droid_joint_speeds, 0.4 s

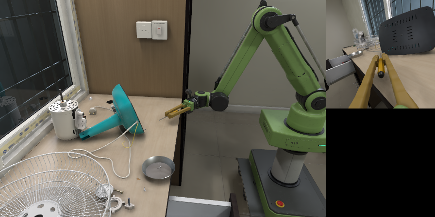R joints 89 39 158 91 51 90, 255 -748 50, 79 -61 0, -61 -79 0, 8. Torso joints 14. Camera 1252 -644 606, -88 -12 -46, -13 99 0

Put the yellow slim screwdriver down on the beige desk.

[0.00, 0.14, 0.11, 0.02, 0.01, 0.00, 1.00, 0.000]
